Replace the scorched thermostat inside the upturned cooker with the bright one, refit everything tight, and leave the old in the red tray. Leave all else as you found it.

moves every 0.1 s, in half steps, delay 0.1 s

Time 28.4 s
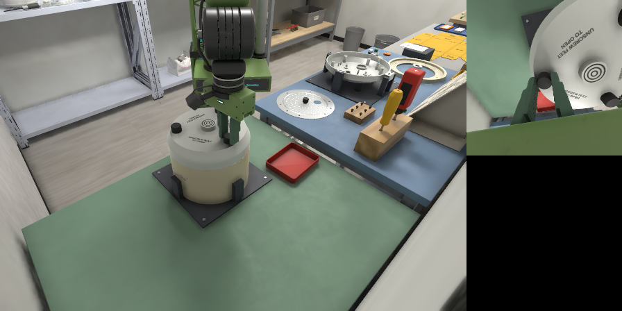C541 R498605380500600500424500565024e494470471

R500500500500418500500
R500500500500420500500
R500500500500420500500
R500500500500418500500
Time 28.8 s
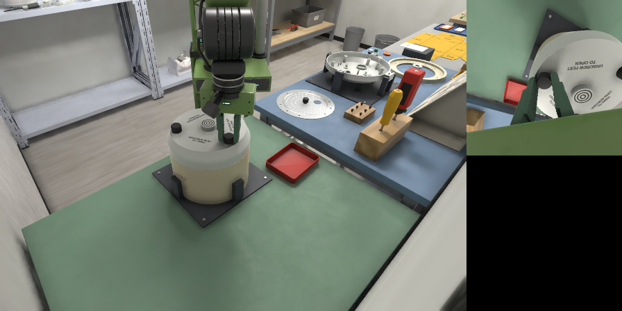C541 R498605380500600500400500509024e493470471

R500500500500418500500
R500500500500418500500
R500500500500420500500
R500500500500420500500
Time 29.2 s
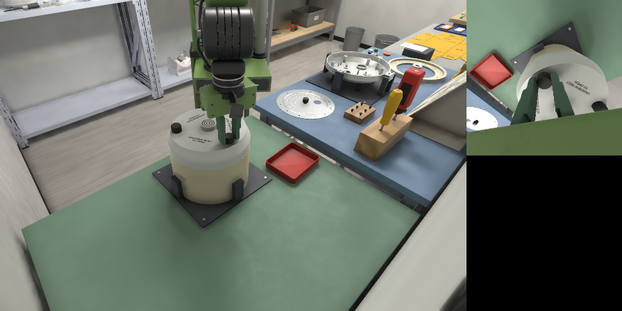C541 R498605380500600500414500449024e493470471

R500500500500418500500
R500500500500418500500
R500500500500418500500
R500500500500420500500
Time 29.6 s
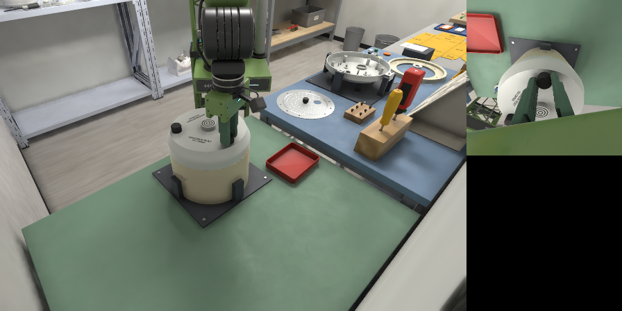C541 R498605380500600500459500409024e493470471

R500500500500420500500
R500500500500418500500
R500500500500418500500
R500500500500418500500
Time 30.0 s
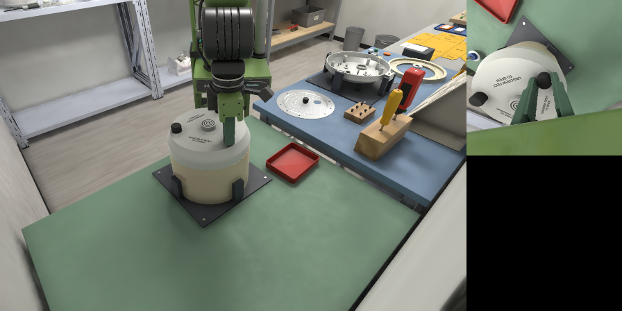C541 R498605380500600500520500402024e493470471

R500500500500420500500
R500500500500420500500
R500500500500418500500
R500500500500418500500
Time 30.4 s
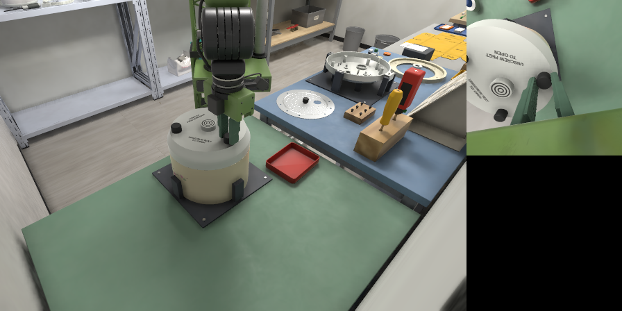C541 R498605380500600500573500431024e493470471

R500500500500418500500
R500500500500430500500
R500500500500460500500
hold
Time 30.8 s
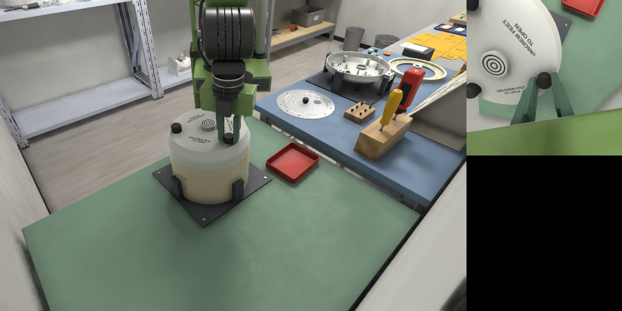C541 R498605380500600500598500479024e493470471

hold
R500500500500512500510
R500500500500528500508
R500498500500550500500
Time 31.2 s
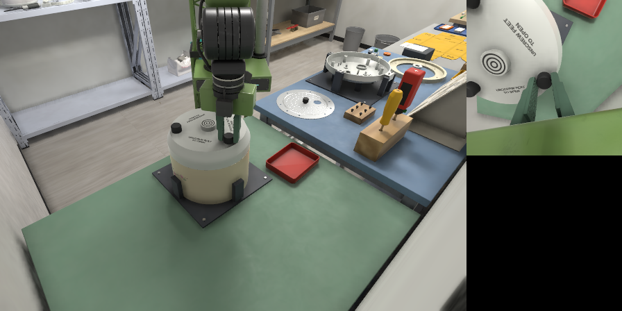C541 R498605380500600500597500475029e493470471

R500498500500572500500
R500500500500580500500
R500500500500582500500
R500500500500582500500
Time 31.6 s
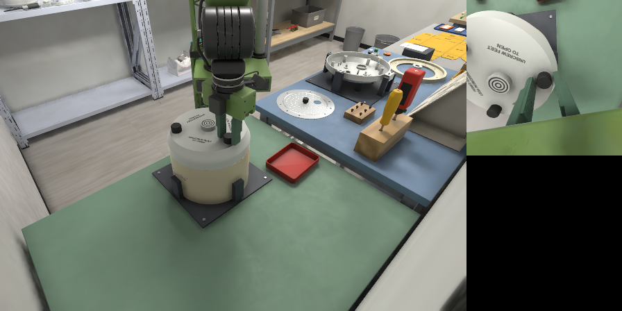C541 R498604380500600500571500429033e493470471

R500500500500582500500
R500500500500582500500
R500500500500582500500
R500500500500582500500
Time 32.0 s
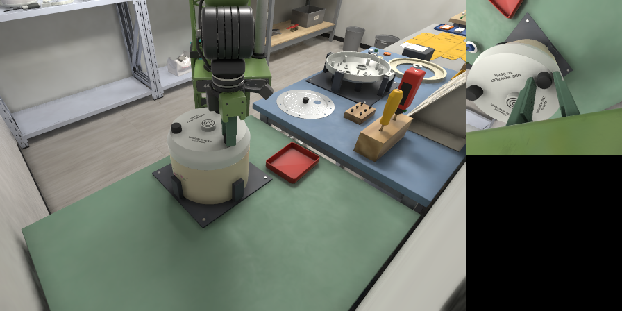C541 R498604380500600500516500401033e493470471

R500500500500582500500
R500500500500582500500
R500500500500582500500
R500502500500582500500
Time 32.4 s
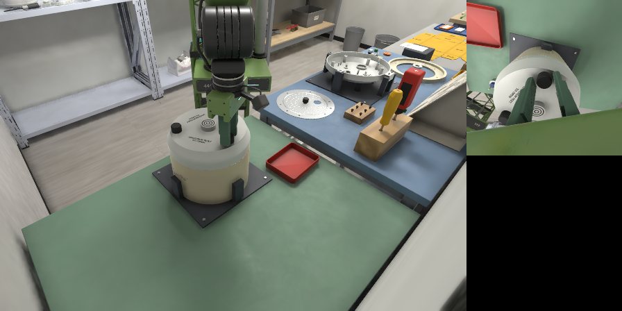C541 R498604380500600500455500411033e493470472

R500500500500582500500
R500500500500582500500
R500500500500582500500
R500500500500582500500
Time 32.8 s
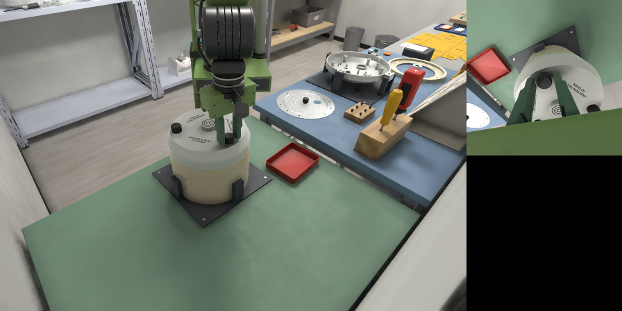C541 R498604380500600500411500454033e493470472

R500500500500582500500
R500500500500582500500
R500500500500582500500
R500500500500582500500
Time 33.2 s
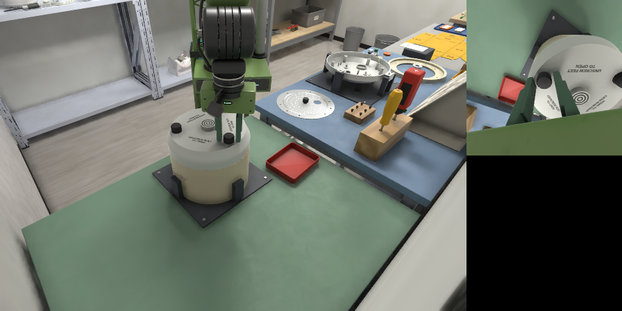C541 R498604380500600500401500514033e494470472

R500500500500582500500
R500500500500582500500
R500500500500582500500
R500500500500582498500
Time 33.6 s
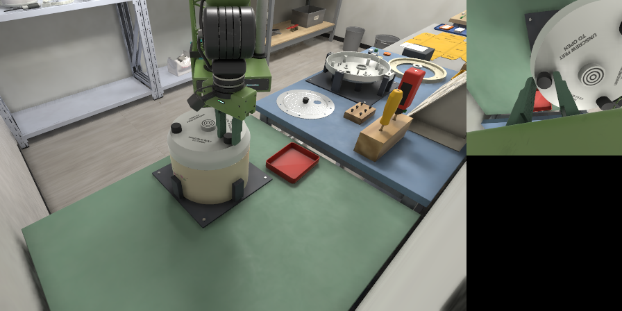C541 R498604380500600500428500570033e494470471

R500500500500582498500
R500500500500582500500
R500500500500582500500
R500500500500582500500
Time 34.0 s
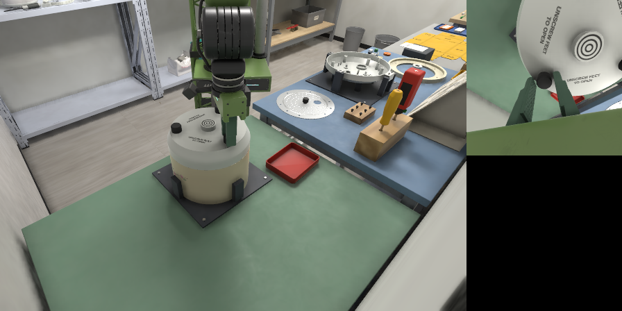C541 R498604380500600500483500598033e493470471

R500500500500582500500
R500500500500582500500
R500500500500582500500
R500500500500582500500
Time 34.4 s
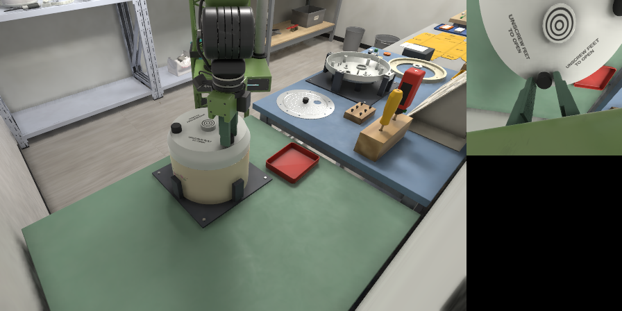C541 R498604380500600500544500590033e493470471

R500500500500582500500
R500500500500582500500
R500500500500582500500
R500500500500560500500
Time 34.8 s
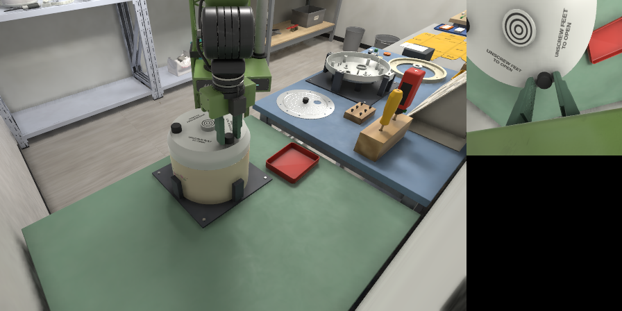C541 R498604380500600500588500547033e493470471

R500500500500526500500
hold
hold
R500500500500500500485
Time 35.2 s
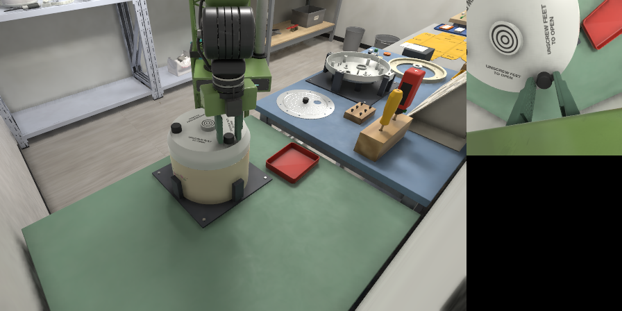C541 R498604380500600500596500529033e493470471

hold
hold
hold
hold
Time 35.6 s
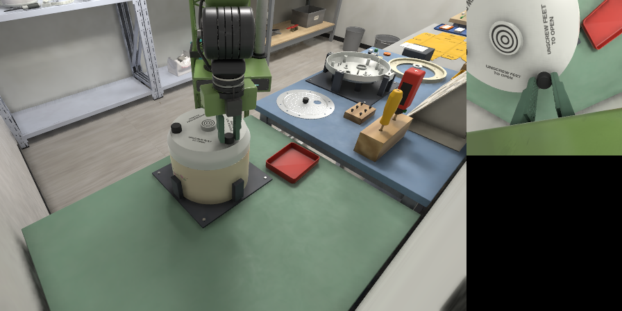C541 R498604380500600500596500529025e493470471

R500500500500478500500
R500500500500444500490
R500500500500424500500
R500500500500420500500
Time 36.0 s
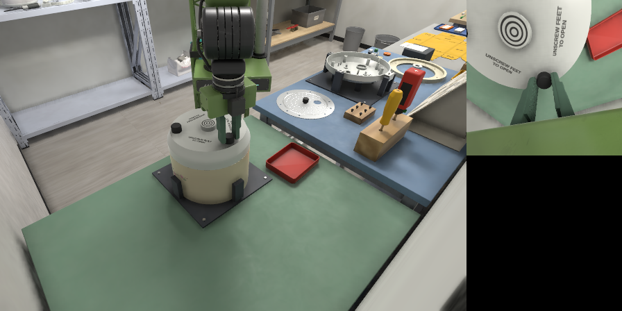C541 R498604380500600500584500554025e493470471

R500500500500420500500
R500500500500420500500
R500500500500418500500
R500500500500418500500
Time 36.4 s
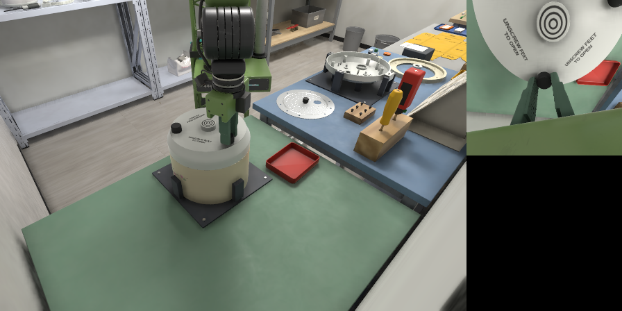C541 R498604380500600500538500593024e493470471

R500500500500420500500
R500500500500420500500
R500500500500418500500
R500500500500418500500
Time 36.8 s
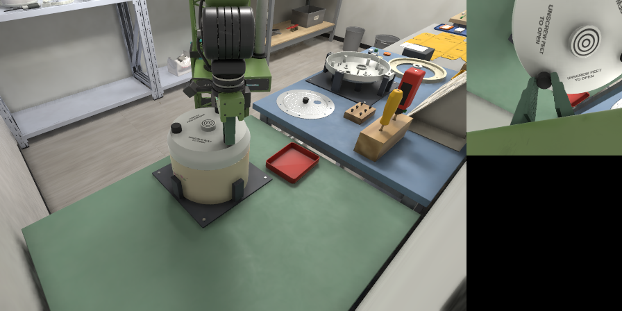C541 R498604380500600500477500597024e493470471

R500500500500418500500
R500500500500418500500
R500500500500420500500
R500500500500420500500
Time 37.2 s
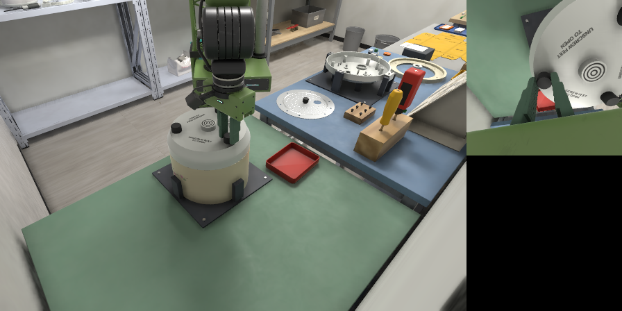C541 R498604380500600500425500566024e493470471

R500500500500418500500
R500500500500418500500
R500500500500420500500
R500500500500420500500
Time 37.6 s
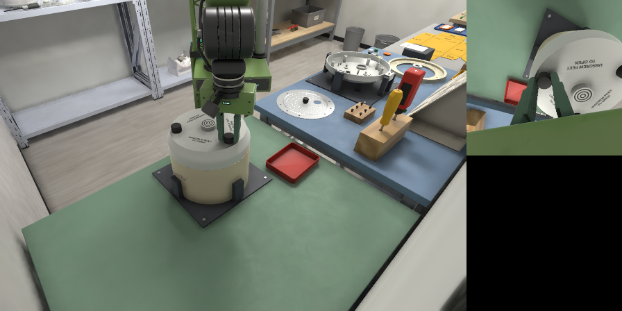C541 R498604380500600500401500510024e493470471

R500500500500418500500
R500500500500418500500
R500500500500418500500
R500500500500418500500
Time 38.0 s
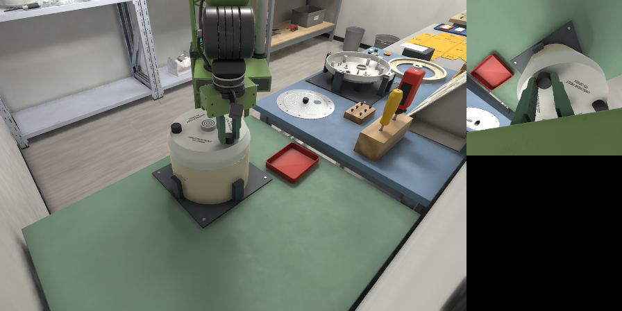C541 R498604380500600500413500451024e493470471

R500500500500420500500
R500500500500420500500
R500500500500418500500
R500500500500418500500
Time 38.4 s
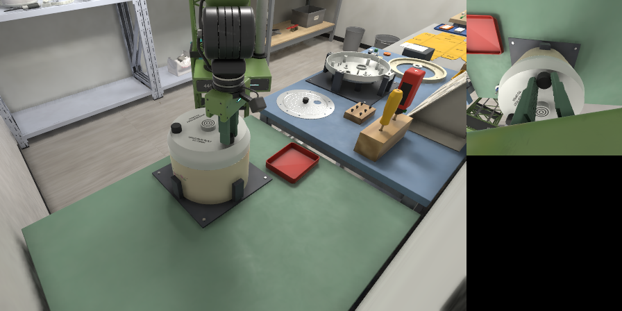C541 R498604380500600500458500409024e493470471

R500500500500420500500
R500500500500420500500
R500500500500418500500
R500500500500418500500
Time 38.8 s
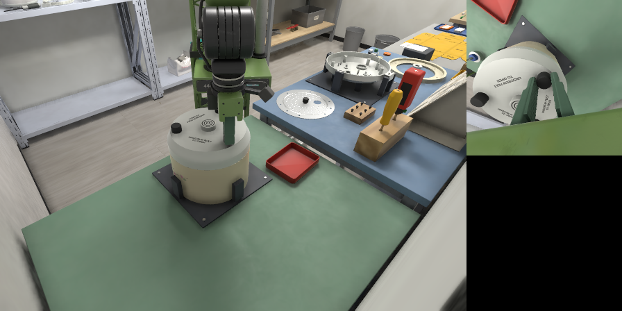C541 R498604380500600500518500402024e493470471

R500500500500418500500
R500500500500420500500
R500500500500420500500
R500500500500418500500
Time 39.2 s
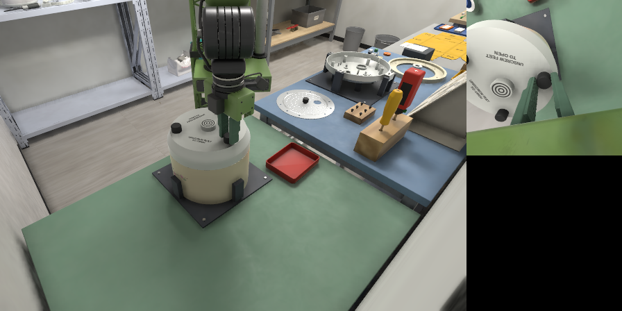C541 R498604380500600500572500430024e493470471

R500500500500418500500
R500500500500426500500
R500500500500456500500
hold
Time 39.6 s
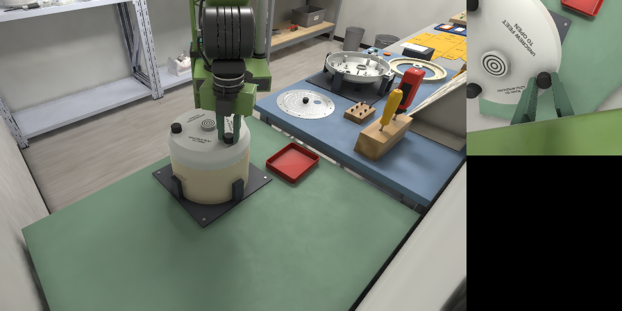C541 R498604380500600500598500479024e493470471

hold
R500500500500502500510
R500498500500512500508
R500498500500526500500
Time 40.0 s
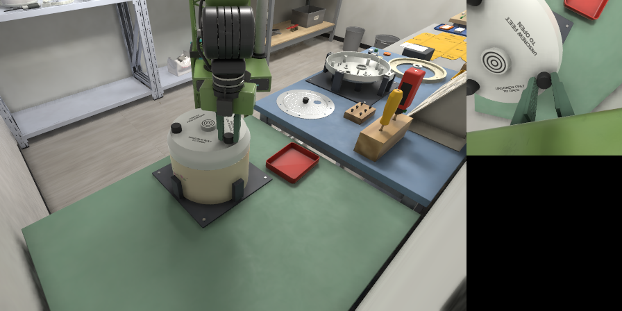C541 R498604380500600500598500480024e493470471

R500498500500550500500
R500498500500572500500
R500498500500580500500
R500500500500582500500
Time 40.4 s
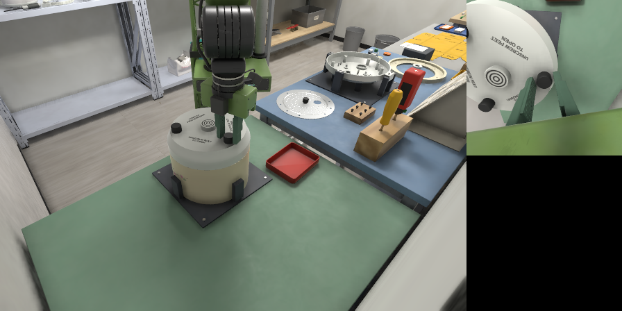C541 R498604380500600500581500441033e493470472

R500500500500582500500
R500500500500582500500
R500500500500582500500
R500500500500582500500
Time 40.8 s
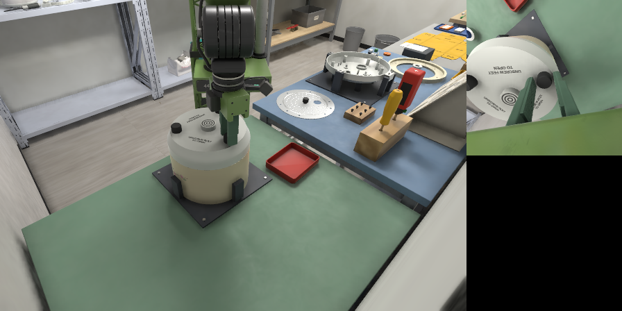C541 R498604380500600500531500405033e493470472

R500500500500582500500
R500500500500582500500
R500500500500582500500
R500502500500582500500
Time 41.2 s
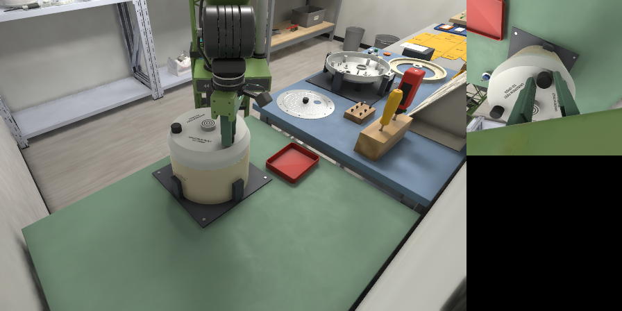C541 R498604380500600500470500405033e494470472

R500502500500582500500
R500500500500582498500
R500498500500582498500
R500500500500578500500
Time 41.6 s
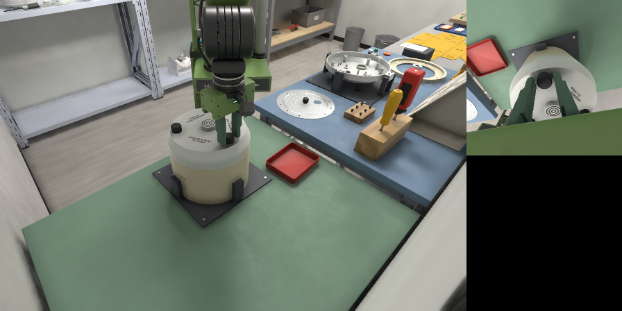C541 R498604380500600500420500441033e493470472

R500500500500550500500
R500500500500518500500
hold
hold
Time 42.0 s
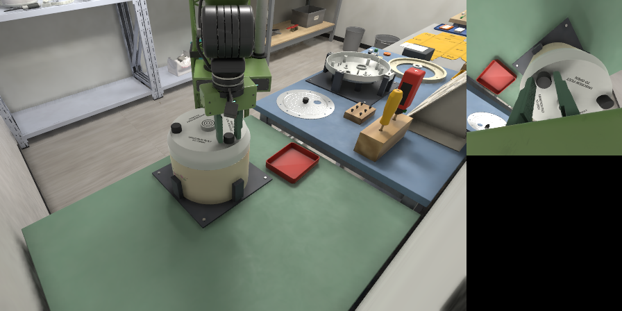C541 R498604380500600500405500467033e493470472

hold
R500500500500500500485
hold
hold
hold
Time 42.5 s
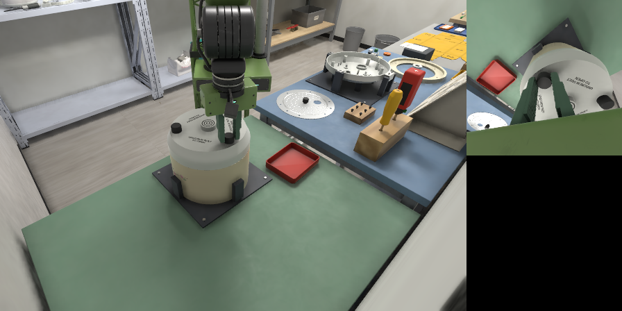C541 R498604380500600500405500467025e493470472

R500500500500496500500
R500500500500468500500
R500500500500436500490
R500500500500422500500
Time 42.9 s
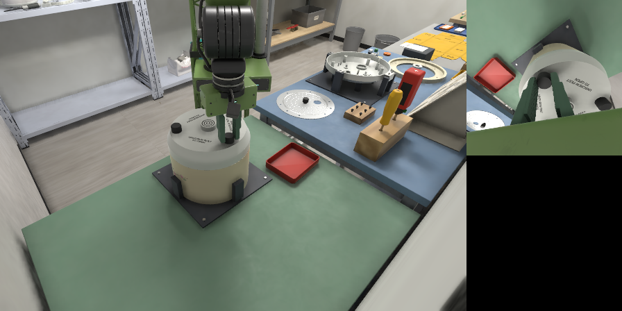C541 R498604380500600500409500458024e493470472

R500500500500420500500
R500500500500418500500
R500500500500418500500
R500500500500418500500
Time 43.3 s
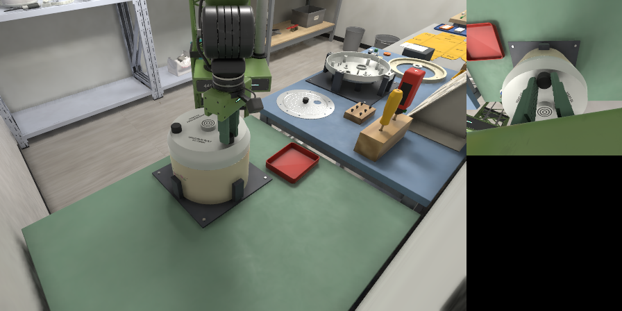C541 R498604380500600500449500414024e493470472

R500500500500418500500
R500500500500418500500
R500498500500418500500
R500498500500418500500
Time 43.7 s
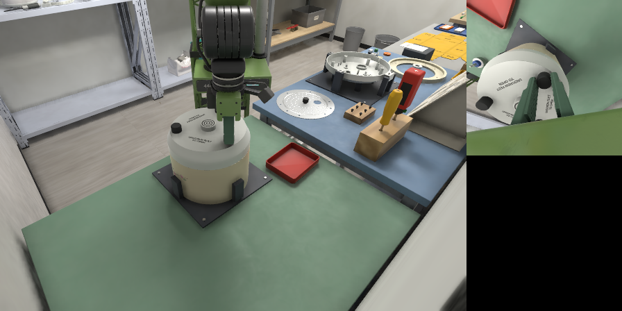C541 R498604380500600500509500400024e493470472

R500496500500418500500
R500496500500418500500
R500494500500418500500
R500492500500418500500
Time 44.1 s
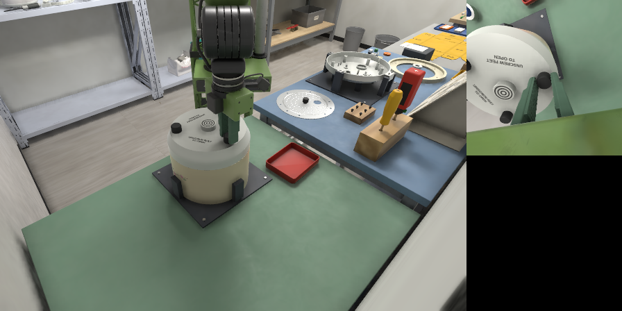C541 R498604380500600500566500425024e493470472

R500492500500418500500
R500496500500426500500
R500500498500456500500
hold
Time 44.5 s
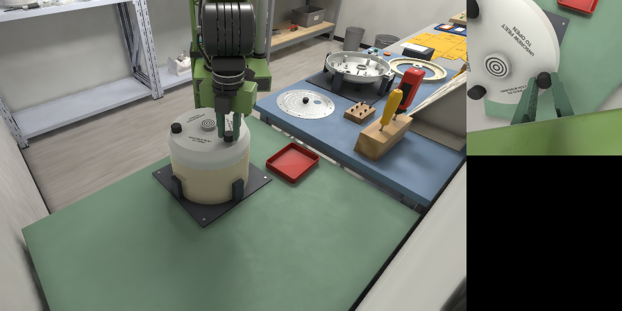C541 R498603380500600500597500475024e493470472

hold
R500498500500502500500
R500486498500512500500
R501472492500526500500
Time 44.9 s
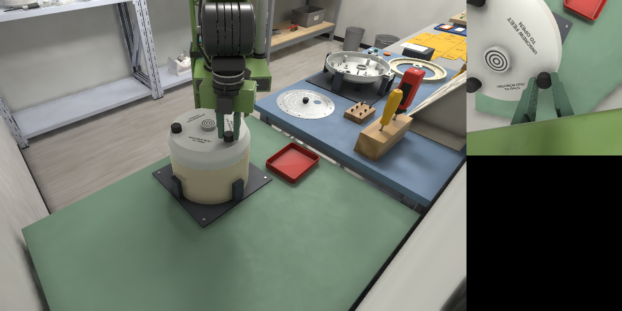C541 R498603380500600500598500481024e493470472

R500472484500546500500
R502482478500564500500
R503492474500574500500
R503496474500580500500
